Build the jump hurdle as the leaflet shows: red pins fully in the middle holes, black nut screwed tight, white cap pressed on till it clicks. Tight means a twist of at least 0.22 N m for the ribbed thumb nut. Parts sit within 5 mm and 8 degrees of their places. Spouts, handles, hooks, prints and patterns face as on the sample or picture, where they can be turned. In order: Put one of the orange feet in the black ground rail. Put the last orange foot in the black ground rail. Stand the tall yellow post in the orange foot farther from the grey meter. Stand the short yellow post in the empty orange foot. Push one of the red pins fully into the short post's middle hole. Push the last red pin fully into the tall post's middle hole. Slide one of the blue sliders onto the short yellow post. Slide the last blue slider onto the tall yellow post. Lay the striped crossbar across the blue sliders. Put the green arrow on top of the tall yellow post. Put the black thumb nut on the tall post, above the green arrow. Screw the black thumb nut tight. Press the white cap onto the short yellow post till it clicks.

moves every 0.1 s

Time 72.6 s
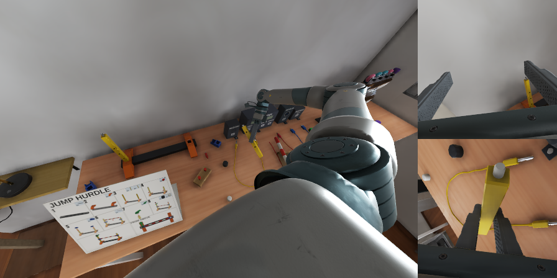C553 R561675370480582446541557571022e613577343 L340545244499513599599516499128e368611150 E466553

R445489503509490520500
R445488503509490520500
R445487504510490519500
R446487504511490519500
R446486504511490518500
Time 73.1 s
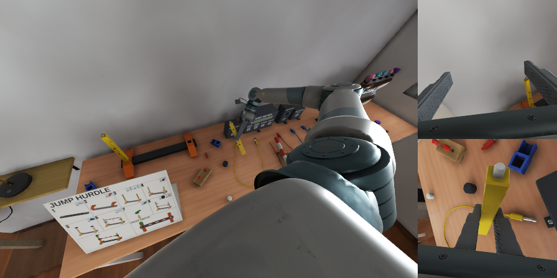C553 R540671372466581453517555582022e611579345 L340545244499513599599516499128e368611150 E466553

R446486504512490518500
R446485505513490518500
R446485505513490518500
R446484505514491517500
R446484505514491517500
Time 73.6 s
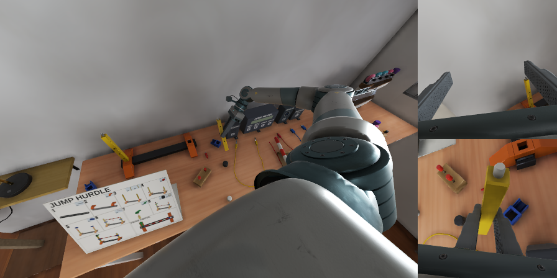C553 R515665375451578462490538592022e607582347 L340545244499513599599516499128e368611150 E466553

R445484505515491516500
R445484505515491516500
R441483506516491515500
R437482506515492514500e474512512
R434483506513493512500e467513515
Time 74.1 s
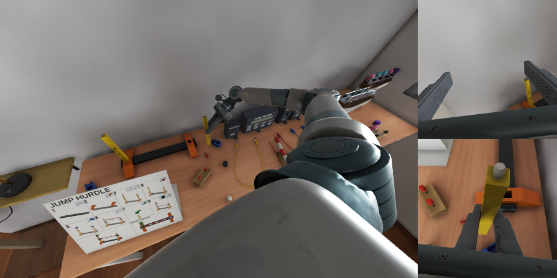C553 R494659377440574471473516595022e600587350 L340545244498513599599516499128e368611150 E466553

R433485506511495510500
R438490505508497506500
R446496504505498504500
R463504503
R479511501
